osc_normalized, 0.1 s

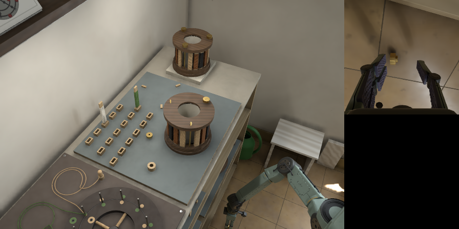R 650 42 53, 0 0 -100, 60 -80 0, 60. Base. Camera 175 868 1916, 54 -43 -72, -63 -78 0

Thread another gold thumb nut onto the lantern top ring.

[0.005, 0.001, -0.024, 0.000, 0.000, 0.000, 0.00, 0.000, 0.000, 0.000]
